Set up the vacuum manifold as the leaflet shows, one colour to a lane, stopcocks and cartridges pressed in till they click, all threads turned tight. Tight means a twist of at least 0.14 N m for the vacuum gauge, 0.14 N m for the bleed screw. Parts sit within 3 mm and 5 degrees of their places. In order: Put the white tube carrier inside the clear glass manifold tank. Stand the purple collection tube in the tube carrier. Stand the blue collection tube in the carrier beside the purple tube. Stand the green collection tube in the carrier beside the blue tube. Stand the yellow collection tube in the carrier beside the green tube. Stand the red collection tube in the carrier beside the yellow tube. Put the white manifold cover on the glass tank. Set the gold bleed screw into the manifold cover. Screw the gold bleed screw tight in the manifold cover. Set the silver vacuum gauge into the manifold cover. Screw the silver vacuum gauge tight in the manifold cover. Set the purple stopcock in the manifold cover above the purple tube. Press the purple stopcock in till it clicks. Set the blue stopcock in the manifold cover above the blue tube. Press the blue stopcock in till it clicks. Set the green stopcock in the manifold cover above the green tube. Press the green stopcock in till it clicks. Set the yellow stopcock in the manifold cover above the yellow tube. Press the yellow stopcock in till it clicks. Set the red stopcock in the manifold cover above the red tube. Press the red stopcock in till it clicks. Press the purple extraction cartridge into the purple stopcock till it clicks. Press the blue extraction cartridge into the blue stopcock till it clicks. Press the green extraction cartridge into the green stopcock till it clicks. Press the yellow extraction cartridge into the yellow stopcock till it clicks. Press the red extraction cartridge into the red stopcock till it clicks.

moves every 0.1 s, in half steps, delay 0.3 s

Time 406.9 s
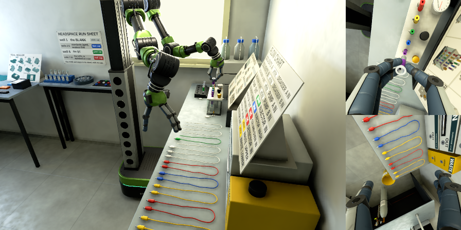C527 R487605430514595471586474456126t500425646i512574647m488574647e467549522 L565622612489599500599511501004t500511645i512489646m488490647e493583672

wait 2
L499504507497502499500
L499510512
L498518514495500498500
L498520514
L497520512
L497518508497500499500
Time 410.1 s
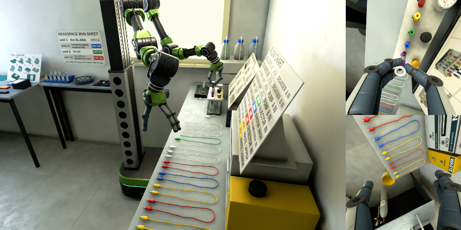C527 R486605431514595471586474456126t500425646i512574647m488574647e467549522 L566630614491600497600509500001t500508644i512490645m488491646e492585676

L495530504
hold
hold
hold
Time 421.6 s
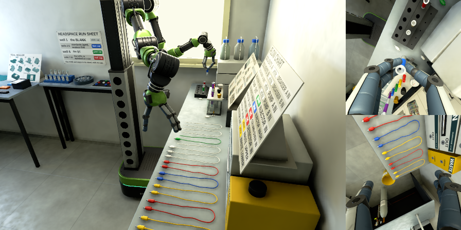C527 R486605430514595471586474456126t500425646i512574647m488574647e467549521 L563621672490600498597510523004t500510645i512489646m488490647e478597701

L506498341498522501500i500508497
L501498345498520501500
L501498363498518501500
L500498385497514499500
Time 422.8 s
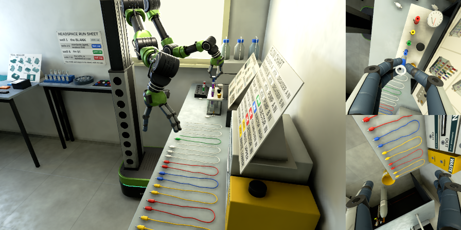C527 R487605430514595471586474456126t500425646i512574647m488574647e467549522 L567622622489599500599511500004t500511645i512490646m488490647e492586678

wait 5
L499504507
L498510510497500499500
L500516513
L500518513496500500500
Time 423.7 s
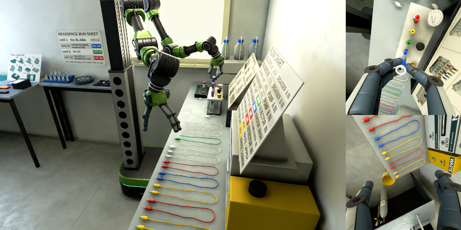C527 R487605430514595471586474456126t500425646i512574647m488574647e467549522 L567623622489599500599511500004t500511645i512490646m488490647e492586678

L499518512
L499518507
L497514503
L498510501
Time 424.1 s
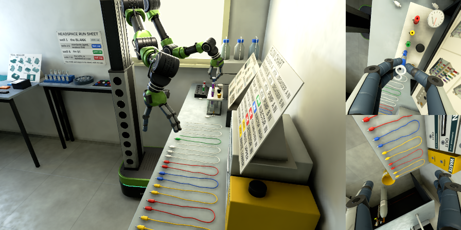C527 R487605430514595471586474456126t500425646i512574647m488574647e467549522 L567626623489599498599511500004t500511645i512490646m488490647e491587680

L498506501
L498504501
hold
L496502502
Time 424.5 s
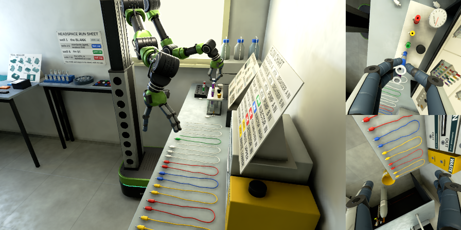C527 R487605430514595471586474456126t500425646i512574647m488574647e467549522 L567628623489599498599511500004t500511645i512490646m488490647e491588680

L497504503
hold
L497504503
hold
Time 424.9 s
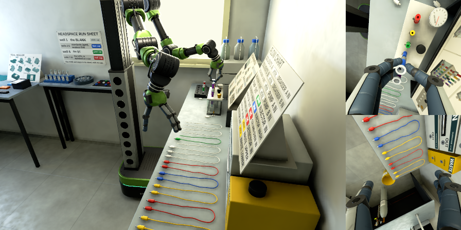C527 R487605430514595471586474456126t500425646i512574647m488574647e467549522 L567628623489599498599511500004t500511645i512489646m488490647e491588680

Lt500492497i500507498m500509497
Lt500491496i500508497m500510496
Lt500490496
hold
L499504503t500485493i500512495m500514494
L499510503t500479489i500517492m500519491
L497516503
L497520503
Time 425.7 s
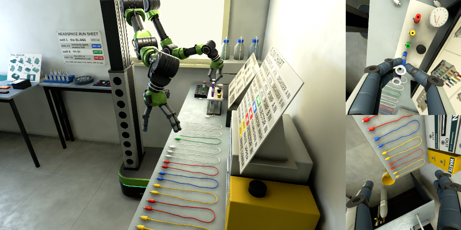C527 R487605430514595471586474456126t500425646i512574647m488574647e467549522 L567629623490599498599510500003t500510645i512490646m488490647e491588680

L497524503
L497528503500500500500
L497530503
L495532504
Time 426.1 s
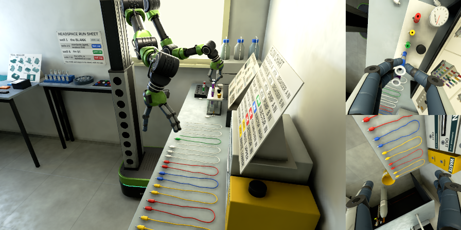C527 R486605430514595471586474456126t500425646i512574647m488574647e467549522 L567630623490599497599510500001t500509644i512490646m488491646e491588680

L494534505
L495530504
L494530507
hold
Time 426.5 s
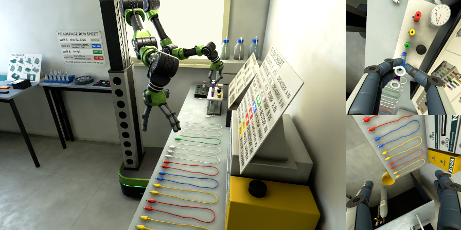C527 R486605431514595471586474456126t500425646i512574647m488574647e467549521 L567631623490599497600510500000t500508644i512490645m488491646e491588680

hold
hold
Lt500490496i500509497m500509497
Lt500501500i500501500m500501500
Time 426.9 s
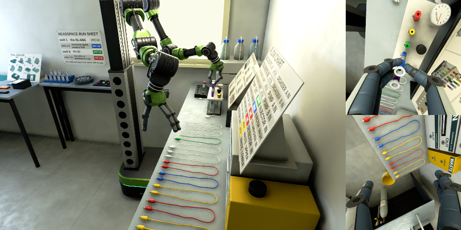C527 R486605431514595471586474456126t500425646i512574647m488574647e467549521 L567632623490599497600510500000t500508643i512490645m488491646e491588680

Lt500502500i500499500m500499500
Lt500502500i500498500m500497500
Lt500503500i500497500m500496500
Lt500508500i500492500m500490500
Lt500511501i500490500m500489500
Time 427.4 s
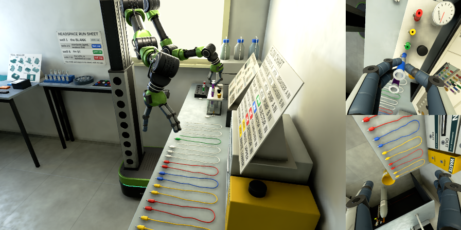C527 R487606430513595471586475456126t500425646i512574647m488574647e467549521 L567635623490599497599510500005t500511644i512488646m488489646e490588681

Li500490501m500488501
Lt500505501i500497501m500495500
Lt500502501m500499501
Lm500502500
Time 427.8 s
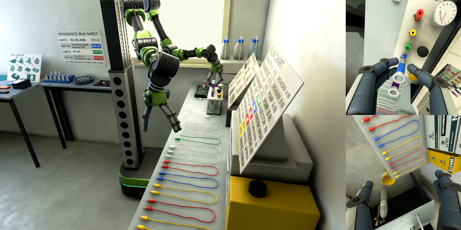C527 R487605430514595471586474456126t500425646i512574647m488574647e467549522 L567635623490599498599510500024t500520644i512479646m488479646e490589681

hold
hold
hold
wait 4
L496482502t500501500i500499500m500499500
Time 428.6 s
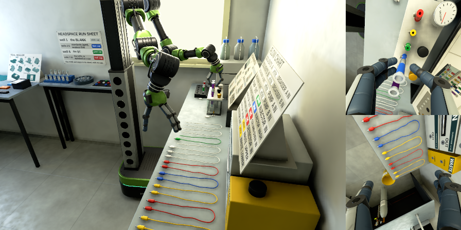C527 R487605430514595471586474456126t500425646i512574647m488574647e467549522 L567635623490599498599510500026t500522645i512479646m488479647e490589681

L496464502
L496440502
L497428508
L496428535500498500500
L494436569501496502500
L489458611501494502500
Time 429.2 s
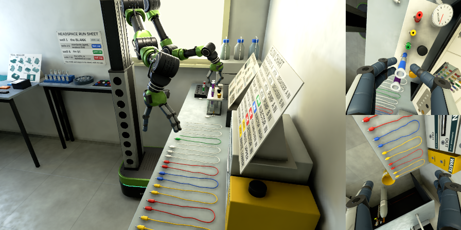C527 R487605430514595471586474456126t500425646i512574647m488574647e467549522 L567630623490599497599510500028t500523645i512478647m488478647e490588681

L485476639501494502500
L483490658500492500500
L482496662500492500500
L481500663499492498500
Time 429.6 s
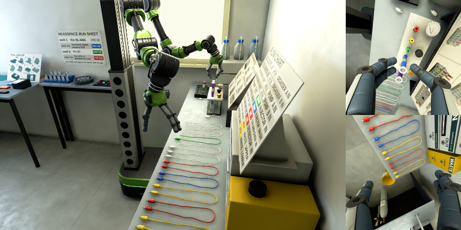C527 R487606430514595471586474456126t500425646i512574647m488574647e467549522 L566621631490599497599510501028t500523645i512478647m488478647e489590684

L478506662501492497500
L478522658502492499500
L479542651502492499500
L487574634503494501500
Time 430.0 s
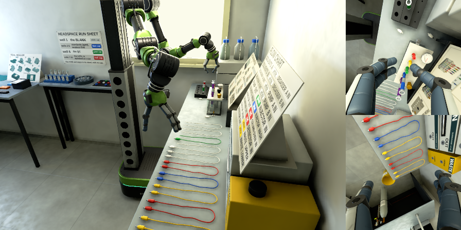C527 R487605431514595471586474456126t500425646i512574647m488574647e467549521 L563620659490599496599510506028t500523645i512478647m488478647e479597699

L492602616503494501500
L493624596503496503500
L493632580505496502500
L493624561
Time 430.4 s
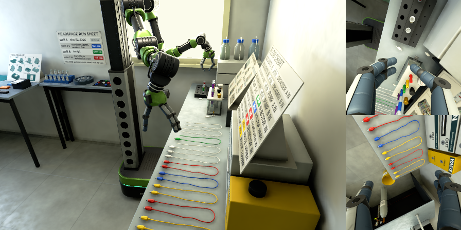C527 R486605430514595471586474456126t500425646i512574647m488574647e467549521 L560625680491599496599510510028t500523645i512478647m488478647e471599706

L494608545504498498500
L496582528
L497560517
L497538508
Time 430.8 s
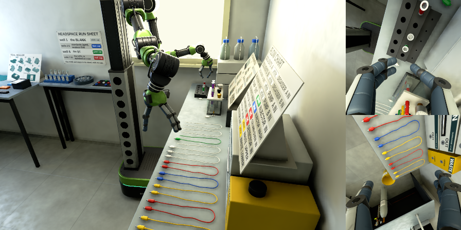C527 R487605430514595471586474456126t500425646i512574647m488574647e467549521 L559647694489599498599511512028t500523645i512478647m488478647e463600710

L497526503
hold
hold
hold
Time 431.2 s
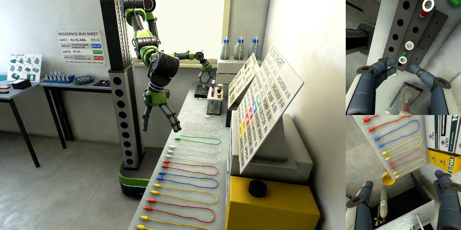C527 R487605430514595471586474456126t500425646i512574647m488574647e467549521 L559657697490599499599510513028t500523645i512478647m488478647e462600710

hold
hold
hold
hold
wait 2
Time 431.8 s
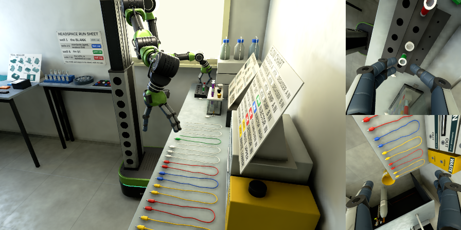C527 R487605430514595471586474456126t500425646i512574647m488574647e467549521 L559658697490599499599510513028t500523645i512478647m488478647e462600710

L499518503
L497536503
L497552503
L497554503
L499540503
L499522503500498500500
hold
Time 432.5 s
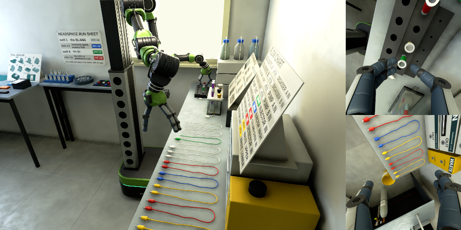C527 R487605430514595471586474456126t500425646i512574647m488574647e467549521 L559663697490599499599510513028t500523645i512478647m488478647e462600710

hold
hold
Lt500496500i500504500m500504500
Lt500495500i500505500m500505500
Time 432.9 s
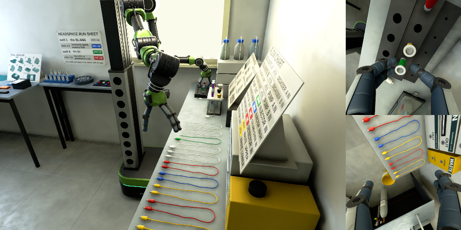C527 R487605430514595471586474456126t500425646i512574647m488574647e467549521 L559668697490599499599511514028t500523645i512478647m488478647e463600710

L498500501m500505500
Lt500495500i500505500m500505500
Lt500495500i500505500m500505500
Lt500495500i500505500m500505500
Lt500495500i500505500m500505500
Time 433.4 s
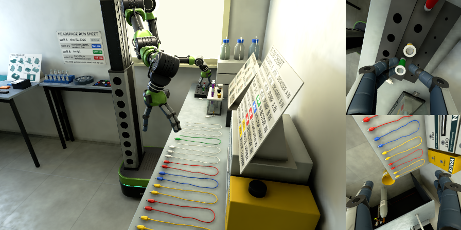C527 R487605430514595471586474456126t500425646i512574647m488574647e467549521 L559668697490599499599510514019t500519645i512482647m488482647e463600710

Lt500495500i500505500m500505500
Lt500495500i500505500m500505500
Lt500499500i500501500m500501500
Lt500496498i500503498m500503498
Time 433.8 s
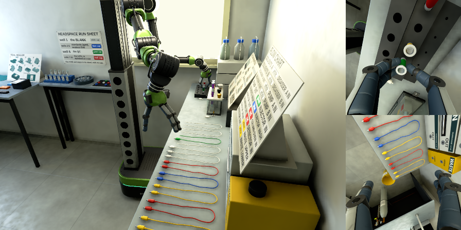C527 R487605430514595471586474456126t500425646i512574647m488574647e467549521 L559668697490599499599510514009t500514645i512487647m488487647e463600710

Lt500492496i500506497m500506497
Lt500489494i500509496m500509496
Lt500490495i500508497m500508497
Lt500491496i500508497
Lm500508497
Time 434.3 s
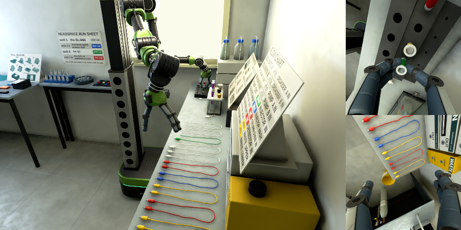C527 R487605430514595471586474456126t500425646i512574647m488574647e467549521 L559668697490599499599510514005t500511645i512489646m488489646e463600710

L499498503
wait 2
L498480501
L499456498
L498420496
L498392490
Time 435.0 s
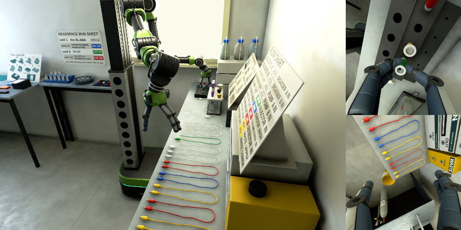C527 R487605430514595471586474456126t500425646i512574647m488574647e467549521 L559668697490599499599511514003t500510644i512489646m488489646e463600710

L500368476498502501500
L504354456498504501500
L508348437
L511352418500506500500
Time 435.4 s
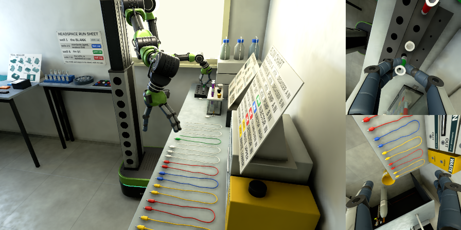C527 R487605430514595471586474456126t500425646i512574647m488574647e467549521 L559656696490599499599510514003t500510644i512489646m488489646e462600710

L511372396500506500500
L514398372500508500500
L517434351499508503500
L520462339499510503500
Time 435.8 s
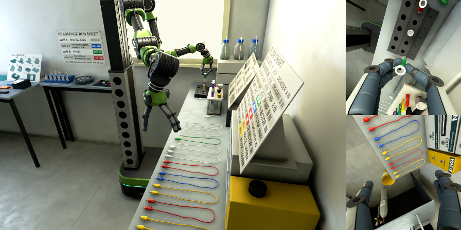C527 R486605431514595471586474456126t500425646i512574647m488574647e467549521 L561632685490600499599510511003t500510644i512489646m488489646e470599706

L522482333501510502500
L520492334501510502500
L518496348500508500500
L514498368497508499500
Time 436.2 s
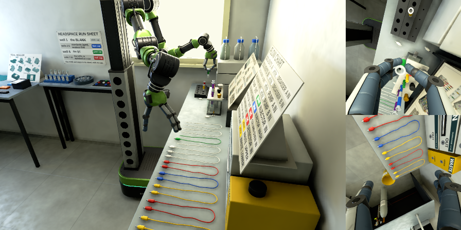C527 R487605430514595471586474456126t500425646i512574647m488574647e467549521 L564622662489599500599511506003t500510644i512489646m488489646e482595696

L510500403
L505502434497504497500
L503506463t500493497i500509496m500509496
L501508482497502499500
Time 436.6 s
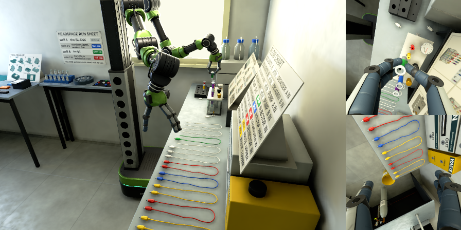C527 R487606430513595471586475456126t500425646i512574647m488574647e467549522 L568621638489599501599511502003t500510644i512489646m488489646e490590685

hold
hold
hold
hold
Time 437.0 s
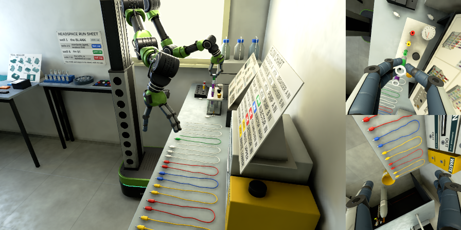C527 R487605430514595471586474456126t500425646i512574647m488574647e467549522 L569622631490599500599510500003t500511644i512490646m488490646e491588683

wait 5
L498506505
L497512508
L499518512
L499520512
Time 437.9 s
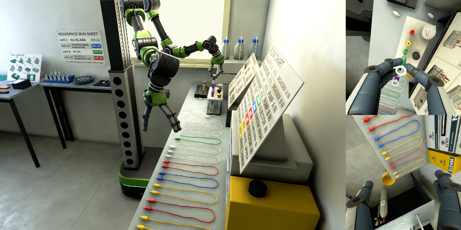C527 R487605430514595471586474456126t500425646i512574647m488574647e467549522 L569623631489599500599511500003t500511644i512490646m488490646e491589683

L500520509
L498518505499500498500
L499514503
L496510502
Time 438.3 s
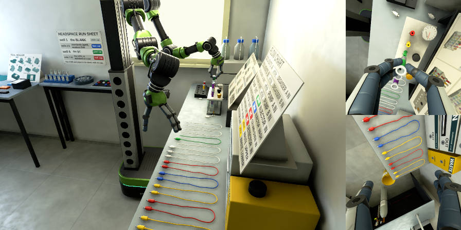C527 R487605430514595471586474456126t500425646i512574647m488574647e467549522 L569626632489599500599511500003t500511644i512490646m488490646e490589684

L498506501
L498504501
L498504501
hold
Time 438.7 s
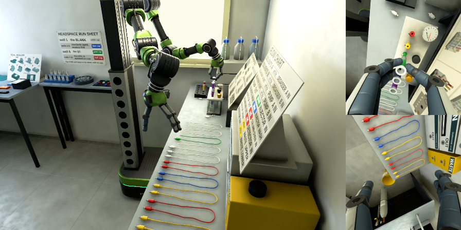C527 R487605430514595471586474456126t500425646i512574647m488574647e467549522 L569628632490599500599510500003t500511644i512490646m488490646e490590684

L496504502
L497504503
L497504503
hold
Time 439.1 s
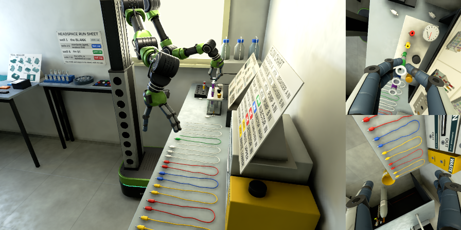C527 R487605430514595471586474456126t500425646i512574647m488574647e467549522 L569629632490600499600510500003t500511644i512490646m488490646e490590684

hold
L497508503t500486494i500512495m500512495
L497514503t500480491i500516493m500516493
L497520503t500480490m500517492
L497524503i500516492
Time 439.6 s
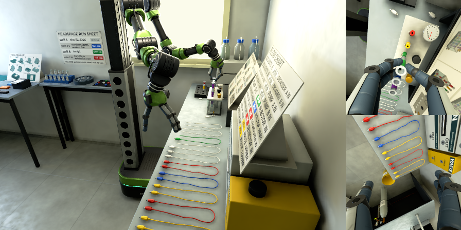C527 R486605430514595471586474456126t500425646i512574647m488574647e467549522 L569629632490600499600510500003t500511644i512490646m488490646e490590684

L495528504i500517492
L495532504t500483491
L496534506t500481490i500516493m500516493
L496534506
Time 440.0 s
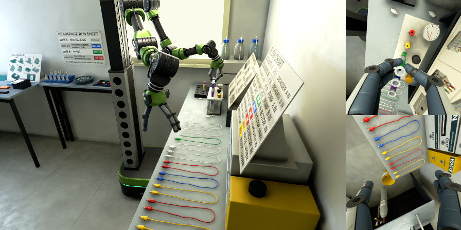C527 R486605430514595471586474456126t500425646i512574647m488574647e467549522 L569630632491600499600509500001t500508643i512491645m488490645e490590684

L496536506
L494536505
hold
hold
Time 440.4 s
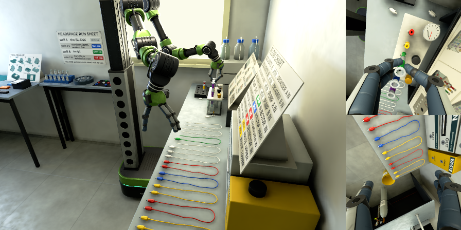C527 R486605431514595471586474456126t500425646i512574647m488574647e467549521 L569632632491600499600509500001t500508643i512490645m488490645e490590684

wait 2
Lt500491496i500508497m500508497
Lt500501500i500501500m500501500
Lt500502500i500499500m500499500
Lt500502500i500497500m500498500
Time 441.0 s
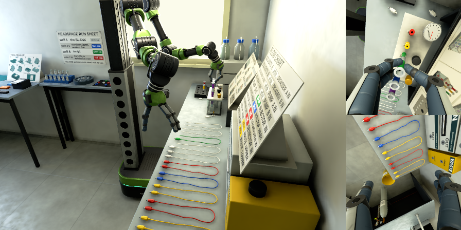C527 R486605431514595471586474456126t500425646i512574647m488574647e467549521 L569632632491600499600509500000t500508643i512490645m488490645e490590684

Lt500503500i500496500m500497500
Lt500508501i500492501m500492501
Lt500511502i500491502m500491501
Lt500508502i500492502m500490501
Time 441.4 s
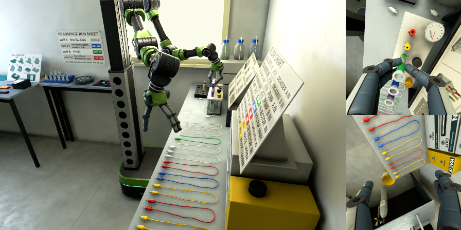C527 R487606430513595471586475456126t500425646i512574647m488574647e467549521 L569635632490599499599510500006t500511643i512488645m488488645e489590685

Li500496501m500496501
Li500499500m500499500
Lt500501500m500501500
hold
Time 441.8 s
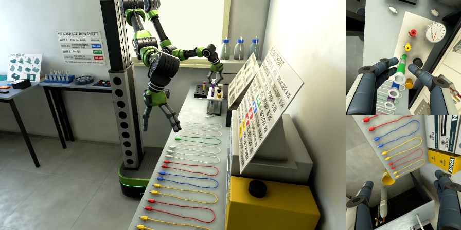C527 R486605430514595471586474456126t500425646i512574647m488574647e467549522 L569636632490600499600510500024t500521645i512479647m488479646e489590685

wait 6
L497482503t500501500i500499500m500499500
L497464503
L499440503
L500426509
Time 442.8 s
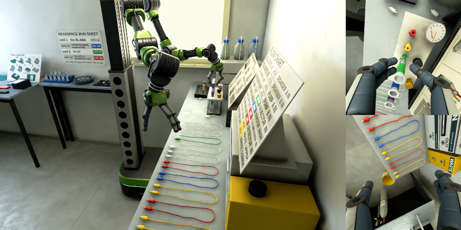C527 R487605430514595471586474456126t500425646i512574647m488574647e467549522 L569635632490600499600510500026t500522645i512479647m488479647e489590685

L496426535500496500500
L493436571501492502500
L488458611501488502500
L484476642501486502500
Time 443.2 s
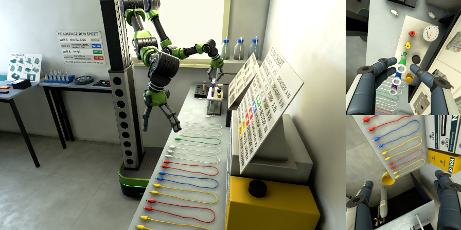C527 R487605430514595471586474456126t500425646i512574647m488574647e467549522 L569625633490600499600510500027t500523645i512478647m488478647e490590685

L479488660499484498500
L473494665498482496500
L464496664500482496500
L459500660501482497500
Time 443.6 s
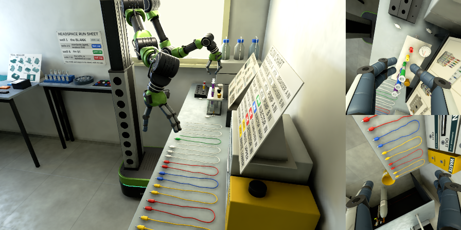C527 R487605430514595471586474456126t500425646i512574647m488574647e467549522 L567620652490599498599510507027t500523645i512478647m488478647e485594693

L473516656502484499500
L493540651501484502500
L505572639502486504500
L507600625502488504500
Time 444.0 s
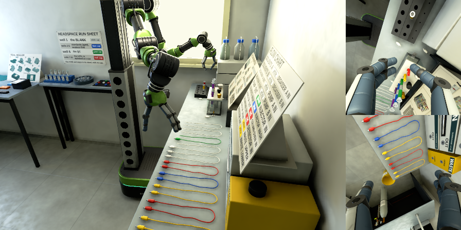C527 R486605431514595471586474456126t500425646i512574647m488574647e467549521 L561620678492600497598508517027t500523645i512478647m488478647e474598704

L499624604502490504500
L491634586502490504500
L490628564
L491614548502494499500
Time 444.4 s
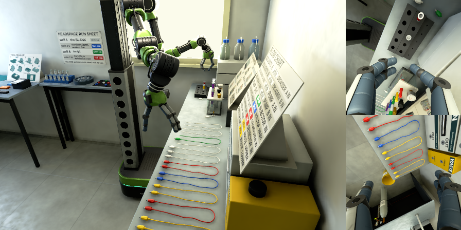C527 R487605430514595471586474456126t500425646i512574647m488574647e467549521 L562634698490599497597510524027t500523645i512478647m488478647e468600709

L496588530
L497564517
L497540508
L498526505
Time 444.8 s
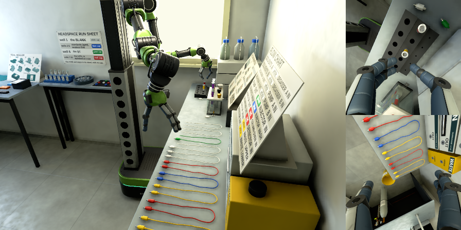C527 R486605430514595471586474456126t500425646i512574647m488574647e467549521 L561653707489599497595511528027t500523645i512478647m488478647e464600710

hold
L499506503
hold
hold
